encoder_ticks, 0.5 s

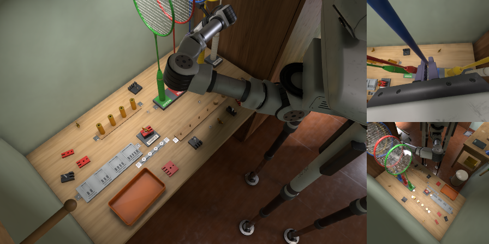R joints -13 105 90 124 123 85 83, 647 -353 306, 67 -22 -71, -31 -95 0, 6. Torso joints 657. Base. Camera 455 554 1092, 12 -51 -85, -97 -23 0
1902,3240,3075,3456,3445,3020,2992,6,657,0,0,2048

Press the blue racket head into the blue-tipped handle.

1915,3200,3149,3456,3519,2999,2958,0,657,0,0,2048
